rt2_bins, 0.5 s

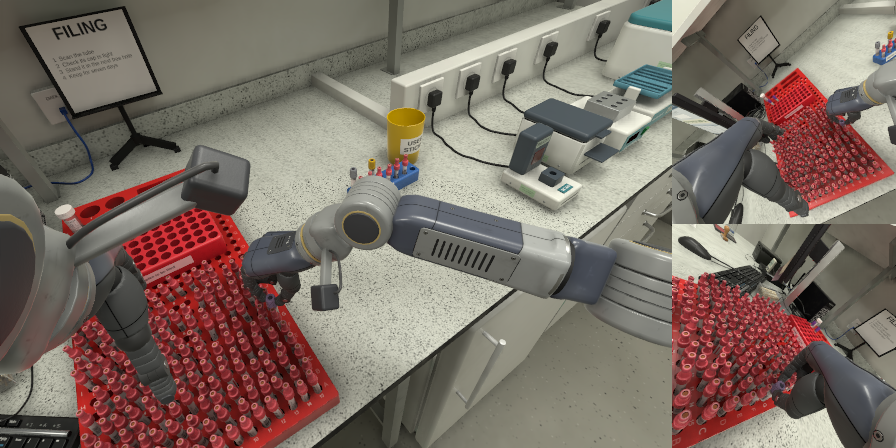R 687 51 92, 14 14 -98, 69 70 20, 5, tips 15 32 124, 16 58 125, 6 45 63, -10 42 56, -22 42 51. L 581 183 286, 0 0 -100, -100 0 0, 96, tips 15 12 123, 21 -106 124, 4 -106 125, -13 -107 122, -28 -104 102. Camera 351 123 555, 61 -37 -70, -57 -82 -6

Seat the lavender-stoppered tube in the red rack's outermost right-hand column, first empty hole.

0 128 128 124 128 128 128 255 128 128 128 128 128 128 128 128 128 128 128 128 128 128 128 128 128 128 128 128 128 0 128 128 128 128 128 128 128 128 128 128 128 128 128 128 128
